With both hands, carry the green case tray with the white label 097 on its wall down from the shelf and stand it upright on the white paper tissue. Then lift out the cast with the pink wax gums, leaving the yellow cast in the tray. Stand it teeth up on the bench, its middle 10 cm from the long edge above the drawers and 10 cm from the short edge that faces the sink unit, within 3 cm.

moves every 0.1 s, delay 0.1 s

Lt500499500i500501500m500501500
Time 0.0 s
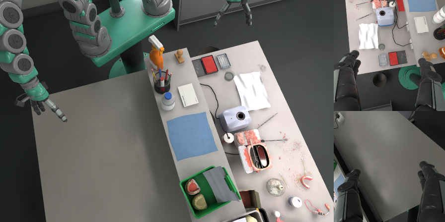C573 R386725316516585449414537534126t500425646i512574647m488574647e381635406 L577717419502585448400497493126t500575645i512426647m488426647e535635499

R505499497499499501500t500506500i500494500m500494500 L500500495499500500500t500494500i500506500m500506500
R514500492498497502500t500512500i500489500m500489500 L499501489498499500500t500488500i500512500m500512500
R524502486496495503500t500511500i500489500m500489500 L498502481496498500500t500489500i500511500m500511500
R532503482495494503500t500509499i500490499m500490499 L497503475495498499500t500491500i500511500m500511500
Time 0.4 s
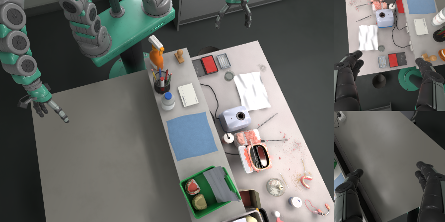C573 R391725313516584448411536530110t500436646i512563647m488563647e384635404 L577717415502584445400497491110t500564646i512437647m488437647e536636497

R539503479494492504500t500507500i500489500m500489500 L496503470494498499500t500493500i500511500m500511500
R544502476494491505500t500506500i500489500m500489500 L495503465493497500500t500494500i500511500m500511500
R547504475493491505500t500506500i500488500m500488500 L494504464492497500500t500494500i500511500m500511500
R547504475493491504500t500506500i500489500m500489500 L494504463492497499500t500494500i500511500m500511500
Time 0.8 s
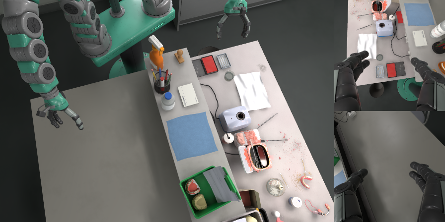C573 R407726304517581444407531518092t500443646i512552647m488552647e391636398 L575718402504579439401497488092t500557646i512448647m488448647e537637492

R547504475493491504500t500507500i500489500m500489500 L493503464493497499500t500493500i500511500m500511500
R547504475493491504500t500508500i500488500m500488500 L494502464493497499500t500492500i500512500m500512500
R548504474492490504500t500509500i500488500m500488500 L493503463493498499500t500491500i500512500m500512500
R547504475493491504500t500509500i500488500m500488500 L494502463493497499500t500491500i500512500m500512500
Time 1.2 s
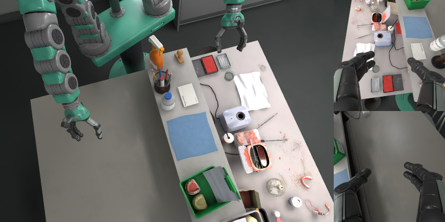C573 R427728293519577439403526503069t500451646i512538647m488538647e404638388 L573719387508573432401496485070t500549646i512462647m488462647e538640484

R547505474493491503500t500509500i500488500m500488500 L493503463494497499500t500491500i500505500m500505500
R547505474493491503500t500509500i500495500m500495500 L493502463494498499500t500491500i500506500m500506500
R547506476494491503500t500512500i500494500m500494500 L492503462495498499500t500489500
R547506476495492503500t500512500 L493502462495498499500t500499499i500502499m500502499
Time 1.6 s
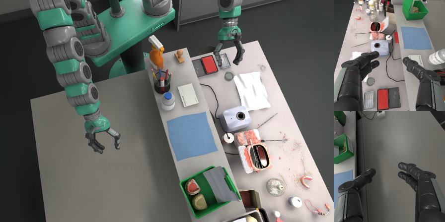C573 R447729282523573435403520488047t500463646i512527647m488527647e416642378 L570721371511568427402496482050t500537646i512471647m488471647e539643473

R547505475494492502500t500502500i500498500m500498500 L492502461495498499500t500493498i500507498m500507498
R547506475494492501500t500506498i500493498m500493498 L491502461496498499500t500496500i500501500m500501500
R547507476495493501500t500504500i500499500m500499500 L490503459497499499500
R548505475496493501500t500505499i500497499m500497499 L490504457497499499500t500499500i500499500m500499500
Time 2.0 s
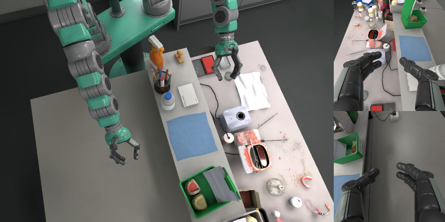C573 R467732271528569433404515476033t500471645i512522646m488522646e429647368 L566721354513564425402496479039t500531645i512475646m488475646e538645460

R547508476496493500500t500509498i500495499m500495499 L489503455t500493498i500504499m500504499
R547507476496494500500t500501500i500501500m500501500 L489502453497499499500t500498500i500499500m500499500
R544508477497494499500t500500501i500503501m500503501 L488503450
R542507479498495499500 L488503449497499499500
